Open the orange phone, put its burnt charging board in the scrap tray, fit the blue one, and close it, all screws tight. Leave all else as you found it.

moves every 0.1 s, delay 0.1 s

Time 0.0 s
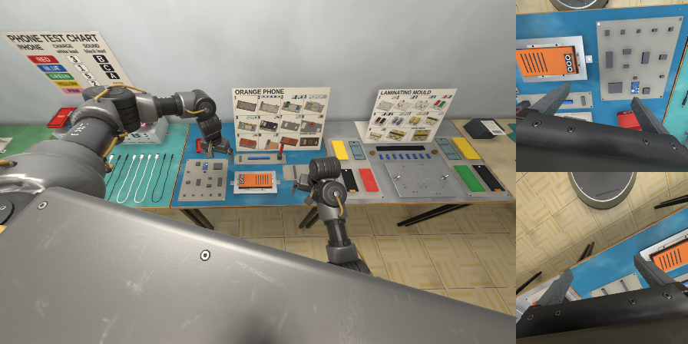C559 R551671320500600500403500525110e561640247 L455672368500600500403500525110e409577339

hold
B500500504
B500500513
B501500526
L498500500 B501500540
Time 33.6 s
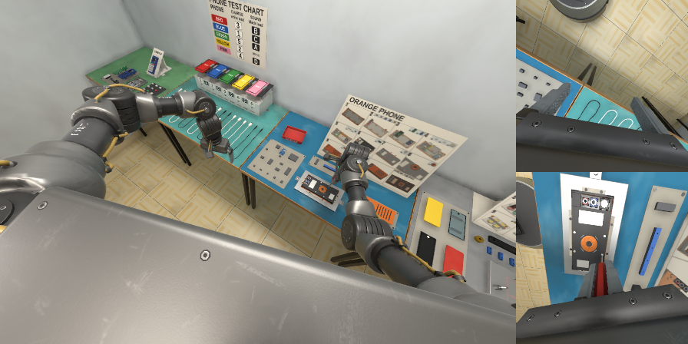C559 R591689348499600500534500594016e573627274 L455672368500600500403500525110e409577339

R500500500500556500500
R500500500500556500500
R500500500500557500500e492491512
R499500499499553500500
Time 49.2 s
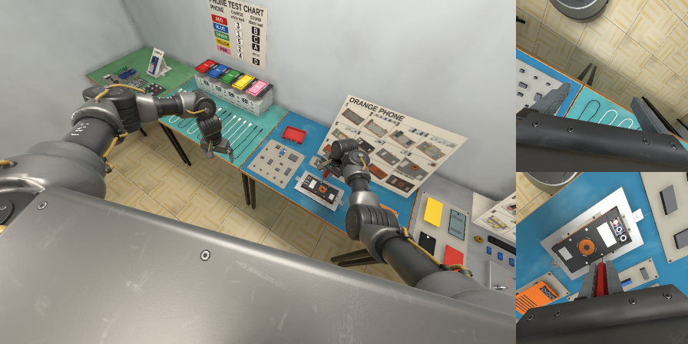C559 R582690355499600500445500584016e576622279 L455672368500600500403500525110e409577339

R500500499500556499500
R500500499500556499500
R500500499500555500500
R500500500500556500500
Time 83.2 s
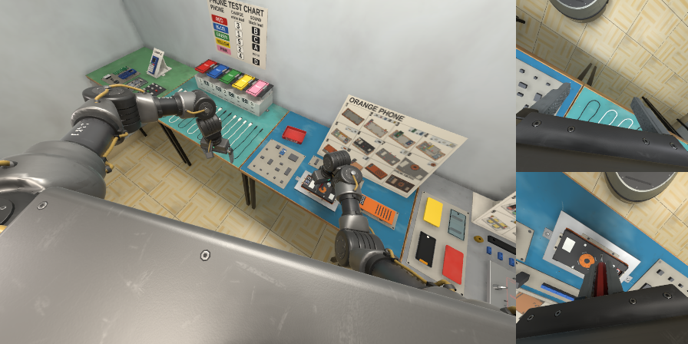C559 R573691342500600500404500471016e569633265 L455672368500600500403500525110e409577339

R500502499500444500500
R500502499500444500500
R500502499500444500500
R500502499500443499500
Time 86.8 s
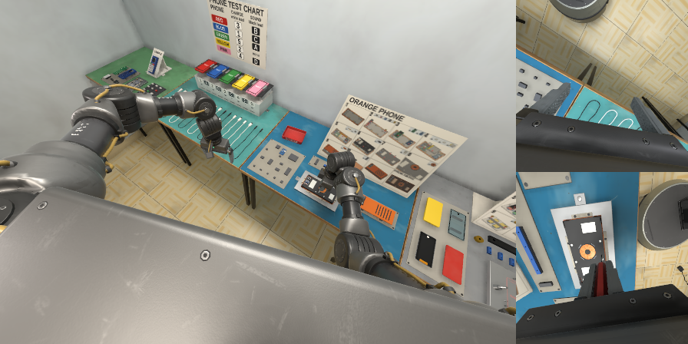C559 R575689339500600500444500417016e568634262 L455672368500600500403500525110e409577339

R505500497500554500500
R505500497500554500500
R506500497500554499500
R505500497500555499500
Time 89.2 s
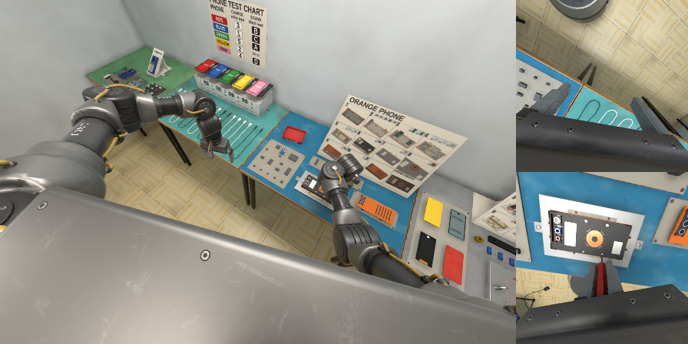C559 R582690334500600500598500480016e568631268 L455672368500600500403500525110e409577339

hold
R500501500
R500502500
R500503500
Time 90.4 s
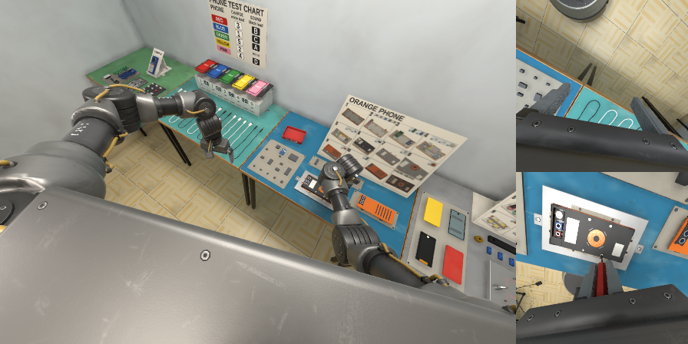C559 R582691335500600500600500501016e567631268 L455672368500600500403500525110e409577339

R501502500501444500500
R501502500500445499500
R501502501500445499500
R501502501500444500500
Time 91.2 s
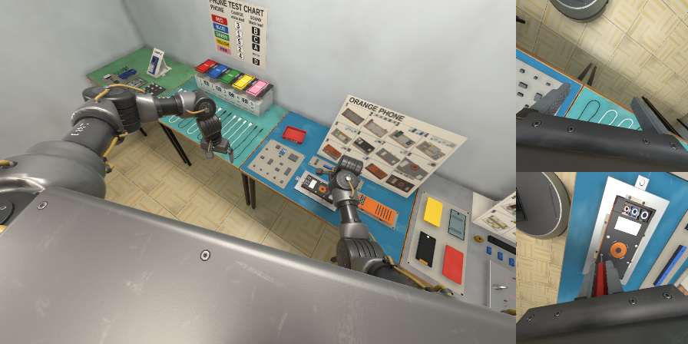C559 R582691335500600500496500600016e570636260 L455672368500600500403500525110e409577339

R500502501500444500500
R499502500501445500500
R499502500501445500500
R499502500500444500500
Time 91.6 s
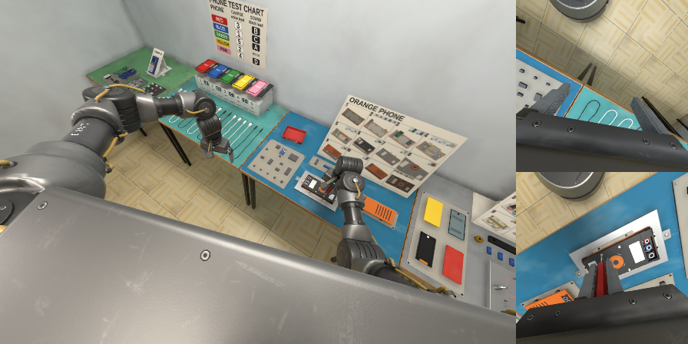C559 R582691335500600500426500567016e570636258 L455672368500600500403500525110e409577339

R499502500500444499500
R499502500500445500500
R500502500500445500500
R500502500500444500500
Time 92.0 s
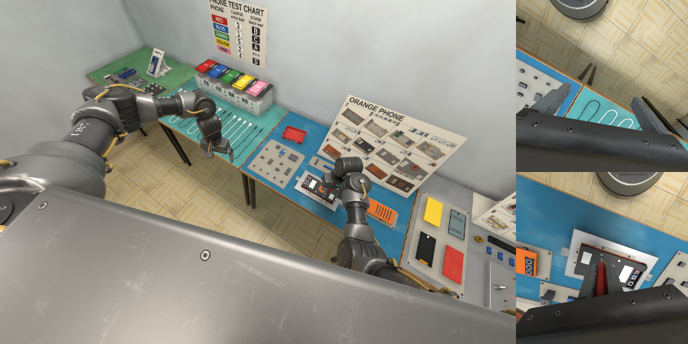C559 R582691335500600500400500493016e570636259 L455672368500600500403500525110e409577339

R500502499500444500500
R500502499500444499500
R500502499500445499500
R500502499500445500500
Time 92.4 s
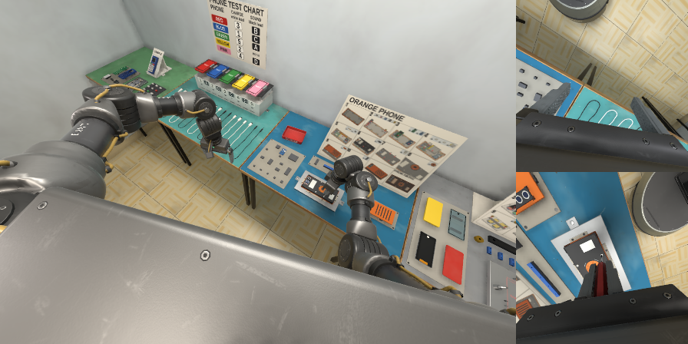C559 R581691335500600500435500424016e571635261 L455672368500600500403500525110e409577339

R500502499500444500500e511493511
R500502499500445499500
R500502499500444500500
R501502499500445500500e510495506
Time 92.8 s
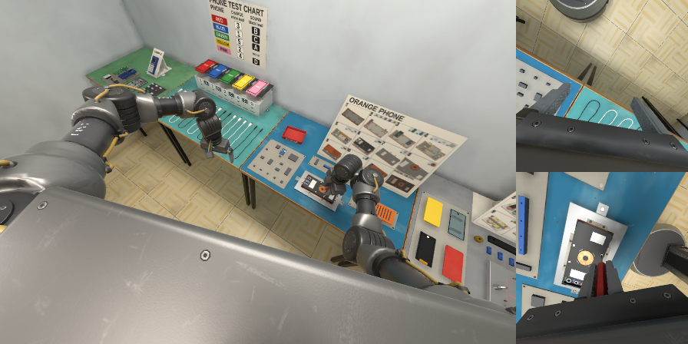C559 R581691335500600500510500400016e575632266 L455672368500600500403500525110e409577339

R501502499500444500500e506498502
R501502499501444499500e504501499
R501502499501445500500e502502498
R501502500500445500500e500502497
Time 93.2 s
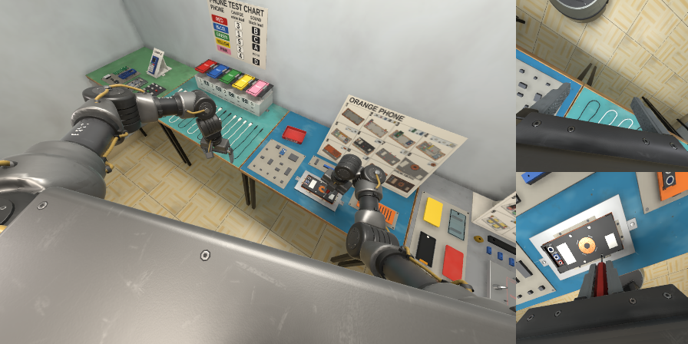C559 R582691335500600500578500438016e577630268 L455672368500600500403500526110e409577339

R501502500500449500500e501501498
R501499500
R500495500500499500500
R500495500500527499500
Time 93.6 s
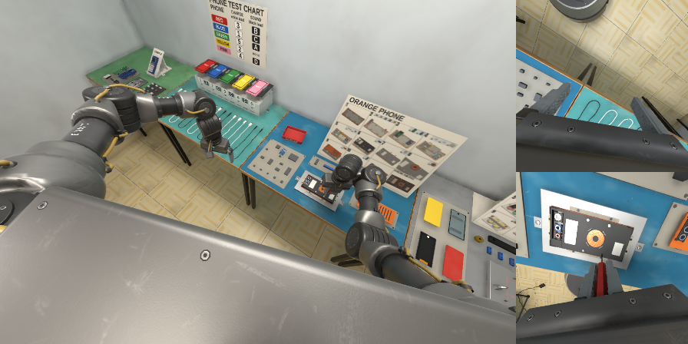C559 R582691334500600500599500486016e577631267 L455672368500600500403500526110e409577339

R500497500500546500500
R499499500500555500500
R499499500500556499500
R500500500500556499500
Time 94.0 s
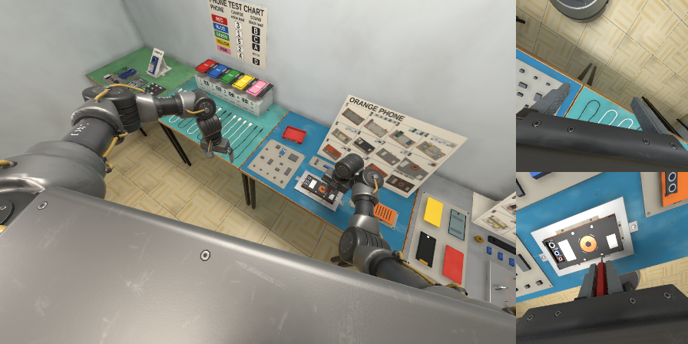C559 R582689335500600500570500428016e572633265 L455672368500600500403500525110e409577339

R500500500501556500500
R500500501501556500500
R500500500500557500500
R500500500500556500500
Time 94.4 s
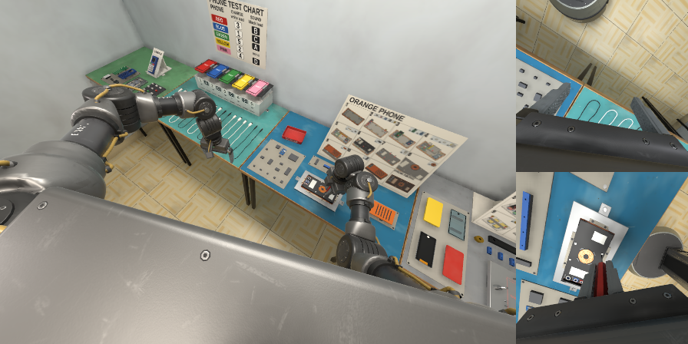C559 R581690335500600500495500400016e570635260 L455672368500600500403500525110e409577339

R500500500500556500500
R501500501500556500500
R501500501500556500500
R501500500500557500500
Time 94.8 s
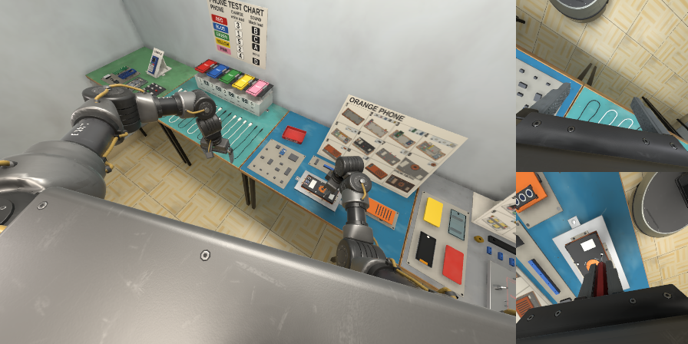C559 R582690335500600500423500436016e570636258 L455672368500600500403500525110e409577339

R500500500500556500500
R500499500500556500500
R500499500500556500500
R501500500500557500500
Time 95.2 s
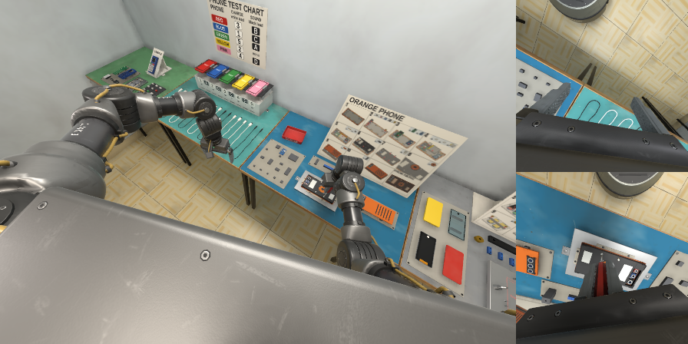C559 R582689335500600501401500514016e570636258 L455672368500600500403500525110e409577339

R501500500499556500500
R501500499499555500500
R500500499500556500500
R500500499500557500500e499495510
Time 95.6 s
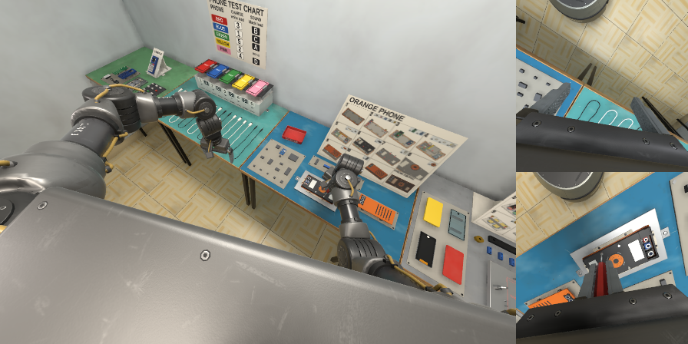C559 R582690335500600500443500582016e570635260 L455672368500600500403500525110e409577339

R500500499500556500500
R500500499500556500500
R500500500500556500500
R500499500500556500500
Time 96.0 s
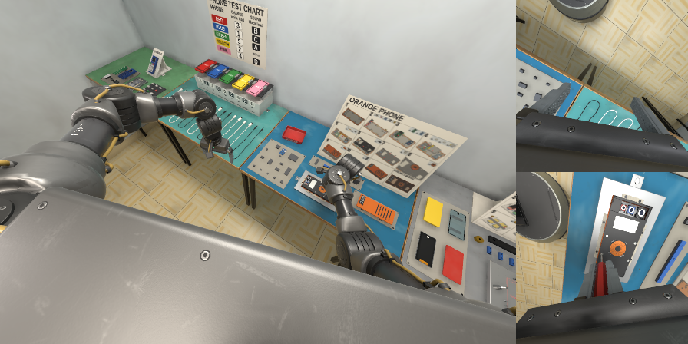C559 R582690335500600500522500598016e570633264 L455672368500600500403500525110e409577339

R500499499499557500500e497494512
R500500499499556499500e499497506
R499500499500556499500e499499503
R499500500500557500500e499500501
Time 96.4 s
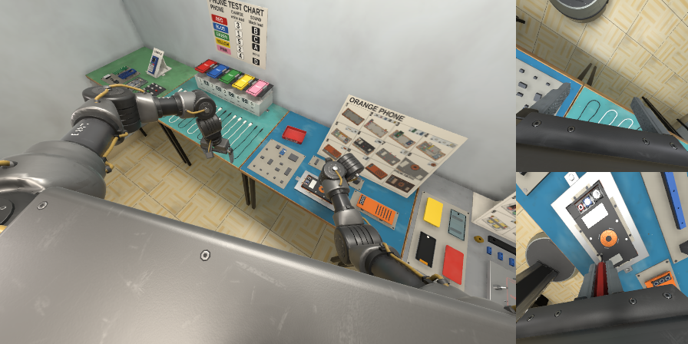C559 R582690334500600500587500550016e568631268 L455672368500600500403500525110e409577339

R499500500500554500500e499500499
R500501499500539500500
R500503499501523500500e496501500
R500504500500510500500
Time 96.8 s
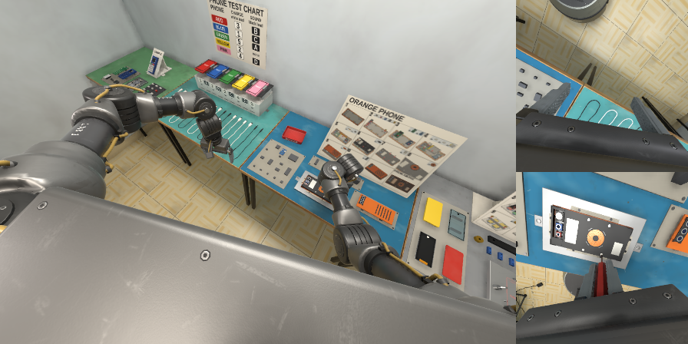C559 R582690334500600500599500486016e568631268 L455672368500600500403500525110e409577339

R500505500
R500503500500500500500
hold
hold
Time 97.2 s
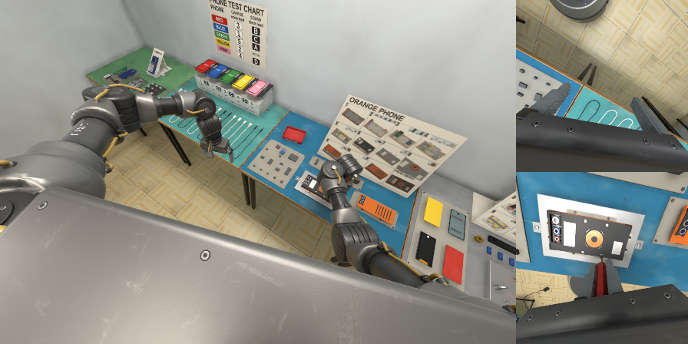C559 R582691335500600500598500480016e567631269 L455671368500600500403500525110e409577339

hold
R501502500500478500500
R501502500500455500500
R501502500500445500500
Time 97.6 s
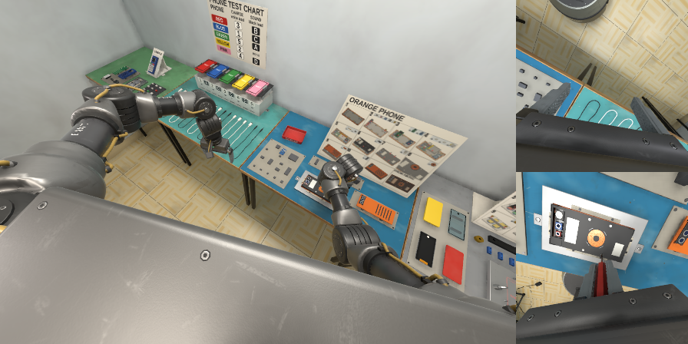C559 R582691335500600500600500501016e567631268 L455672368500600500403500525110e409577339

R501502500500444500500
R501502500500444500500
R501502500500444500500
R501502501500444500500
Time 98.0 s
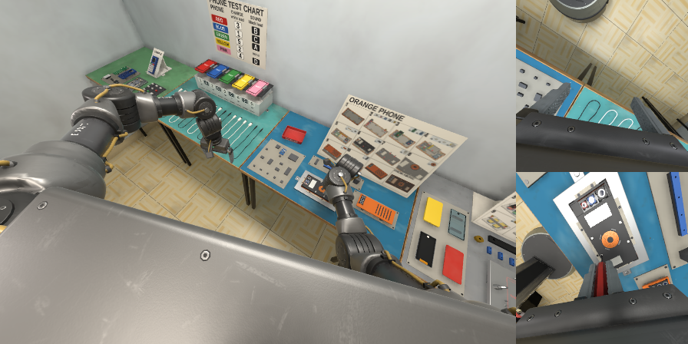C559 R582691335500600500570500572016e569634263 L455671368500600500403500525110e409577339

R501502501500443500500
R500502501501444500500
R500502501501444500500
R500502501500444500500
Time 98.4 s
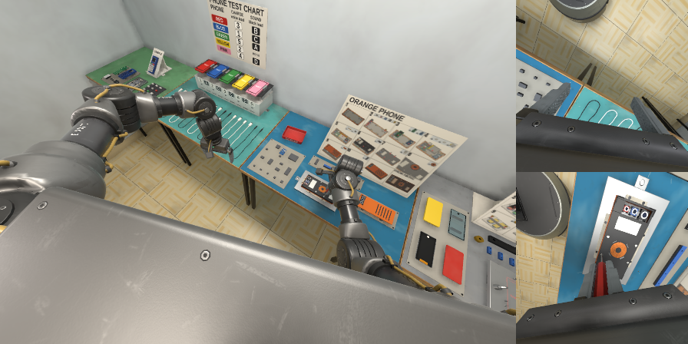C559 R582691335500600500497500600016e570636260 L455671368500600500403500525110e409577339

R500502501500444500500
R499502500500444500500
R499502500500444500500
R499502500500444500500
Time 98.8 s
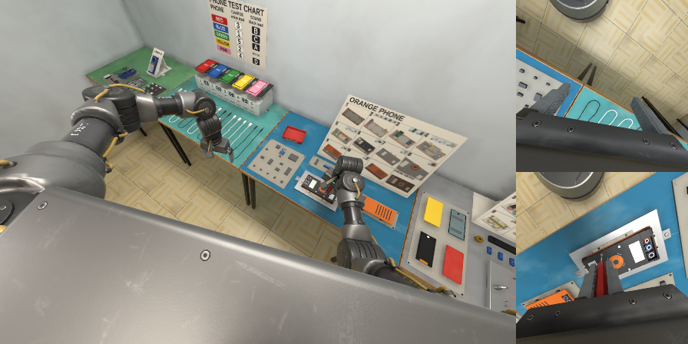C559 R582691335500600500426500567016e570636259 L455672368500600500403500525110e409577339

R499502500500444500500
R499502500500443500500
R499502500500445500500
R499502499500444500500
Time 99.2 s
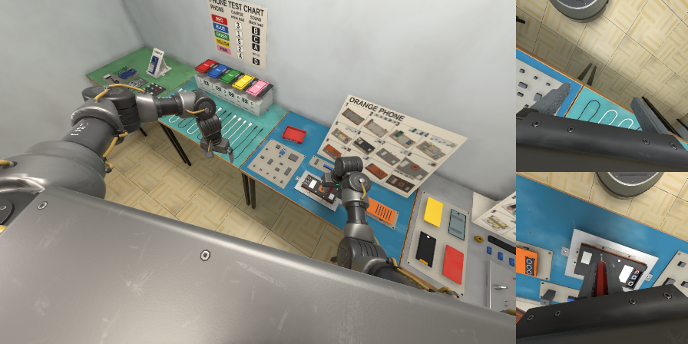C559 R582691336500600500400500494016e570636259 L455671368500600500403500525110e409577339

R499502499500444500500
R500502499500444500500e506495508
R500502499500444500500
R500502499500443500500
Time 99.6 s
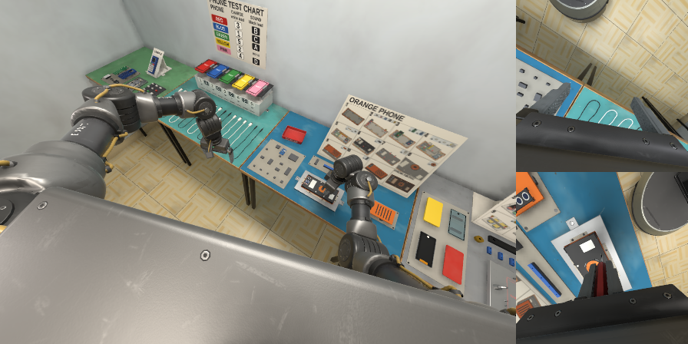C559 R581691335500600500435500424016e572635261 L455672368500600500403500525110e409577339

R500502499500444499500
R500502499500445500500
R501502499500444500500
R501502499500444500500e510496505
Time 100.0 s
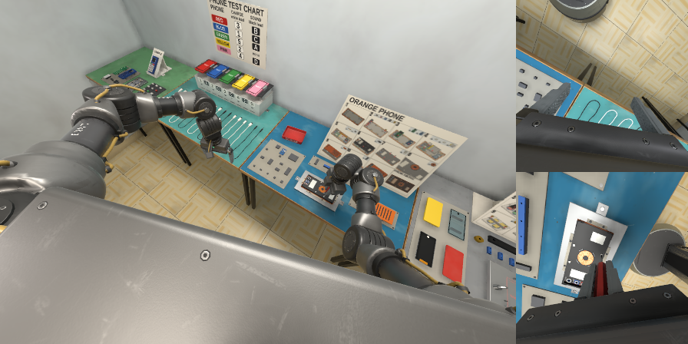C559 R581691335500600500510500400016e575632266 L455672368500600500403500525110e409577339

R501502499501444500500e505499500
R501502499501444500500e504501498
R501502499501444500500e502501498
R501502500500444500500e501501498
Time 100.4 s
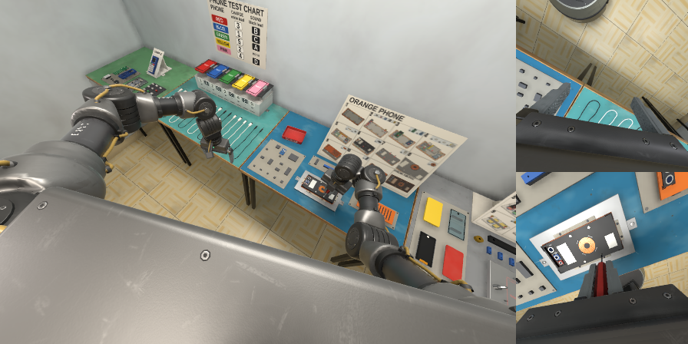C559 R582691335500600500578500438016e577630268 L455672368500600500403500525110e409577339

R501502500500449500500e499502497
R501499500
R500495500501499500500e490505495
R500495500501526500500e487506492
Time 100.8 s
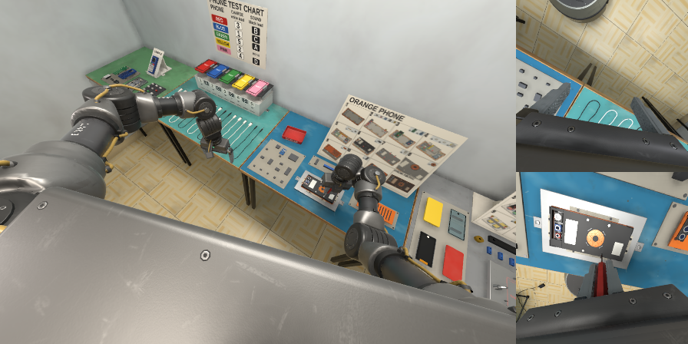C559 R582691334500600500599500486016e576631267 L455672368500600500403500525110e409577339

R499497499500545500500e489507489
R499499499500555500500
R500499500500556499500
R500500500500556499500
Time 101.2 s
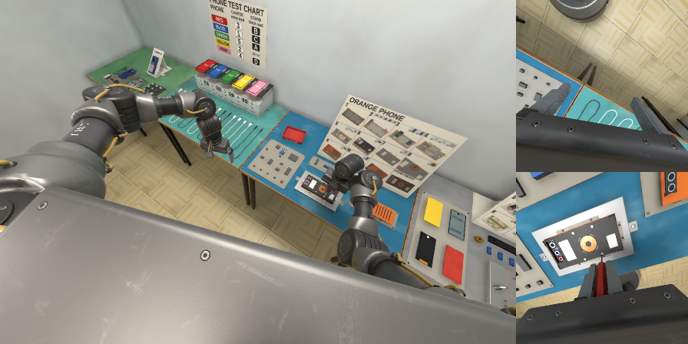C559 R581689335500600500570500428016e571633264 L455672368500600500403500525110e409577339

R500500501500556500500
R500501501500556500500
R500500501500556500500
R500499500500556500500
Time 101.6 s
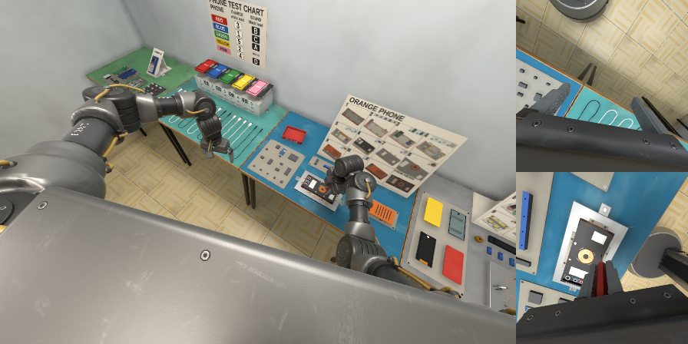C559 R581690335500600500495500400016e570635260 L455672368500600500403500525110e409577339

R500500500500557500500
R500500500500557499500
R501500501500556499500
R501500501500556500500
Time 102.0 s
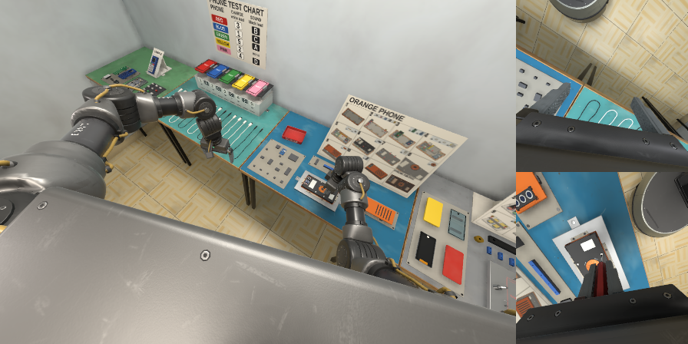C559 R581689335500600500423500436016e570636258 L455672368500600500403500525110e409577339

R501500500500557500500
R500500500500556500500
R501500500500556500500
R501500500500556500500
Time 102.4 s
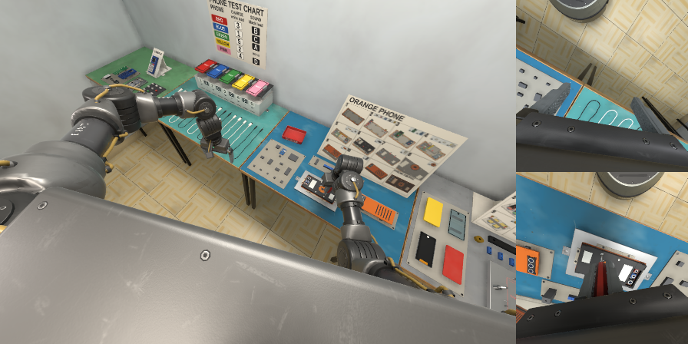C559 R582690335500600500401500514016e570636258 L455672368500600500403500525110e409577339

R501500499500556500500
R500500499500557500500
R500499499500556500500
R500499500500555500500
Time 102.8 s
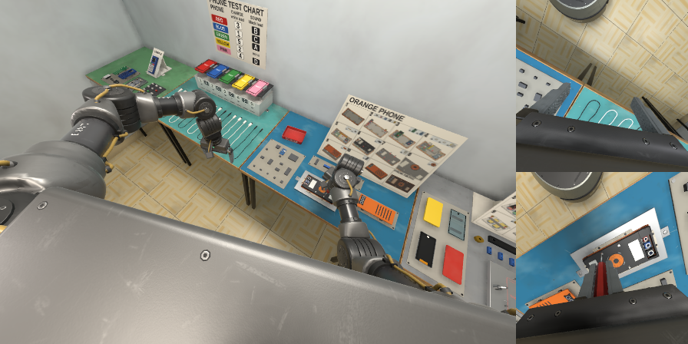C559 R582690335500600500443500582016e570635260 L455672368500600500403500525110e409577339

R500500499500556500500
R500500499500557500500
R500500499500556500500
R500500500500555500500
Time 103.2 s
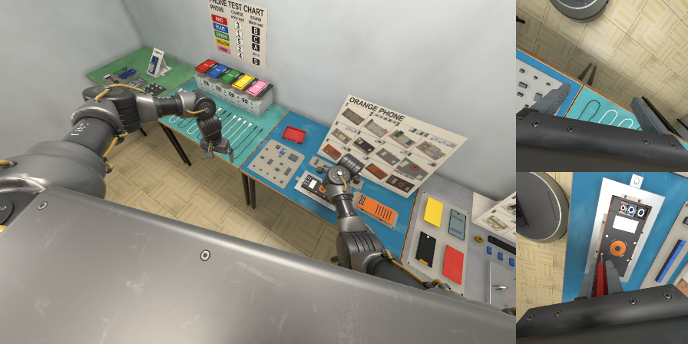C559 R582689335500600501522499597016e570633264 L455672368500600500403500525110e409577339

R499500499499556500500
R500499499499557500500e499496508
R500500499499556500500e501500501
R500500499500557500500e501501498
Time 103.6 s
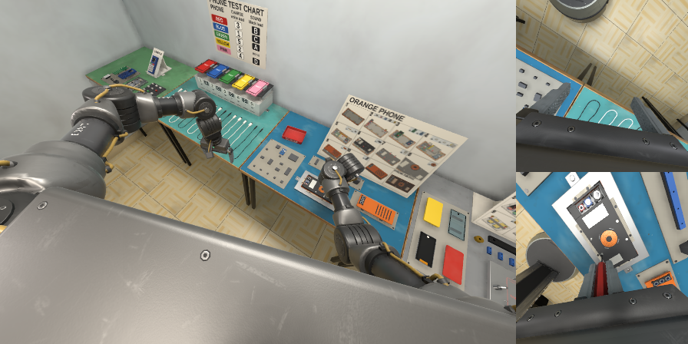C559 R582690334500600500587500550016e568631268 L455672368500600500403500525110e409577339

R499500500500554500500e500501498
R499501500500540500500
R500503500500522500500
R500504500500510499500
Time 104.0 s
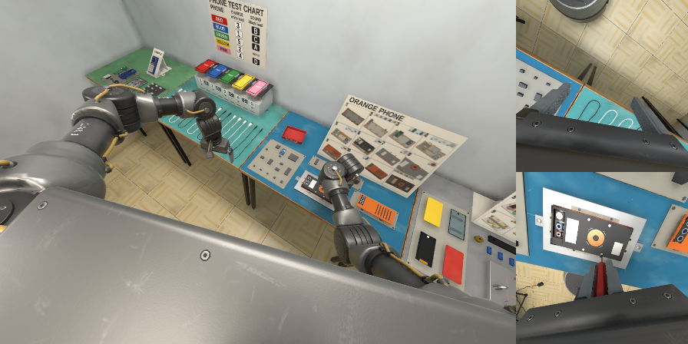C559 R582690335500600500599500486016e568631268 L455672368500600500403500525110e409577339

R500504500
R500503500
hold
hold
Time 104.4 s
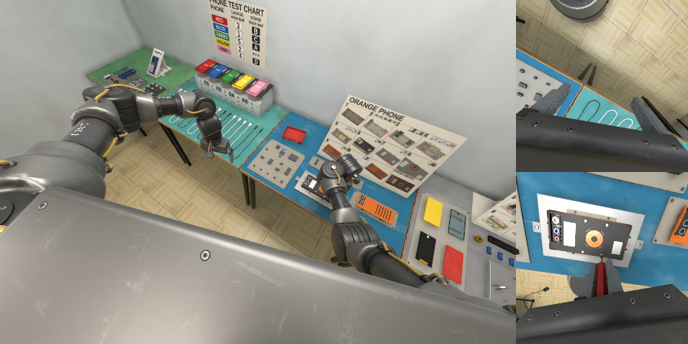C559 R582691335501600500598499480016e567631270 L455672368500600500403500525110e409577339

hold
R501502500500477501500
R501502500501455501500
R502502500501445500500
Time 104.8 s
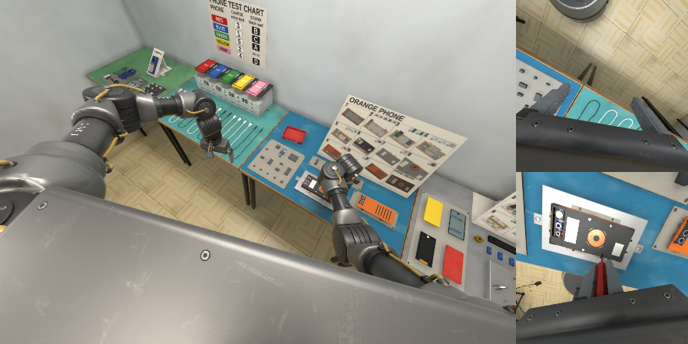C559 R582691335500600499600500501016e567631269 L455672368500600500403500525110e409577339

R501502500501444500500
R501502501500444500500
R501502501500443499500
R501502501500443499500
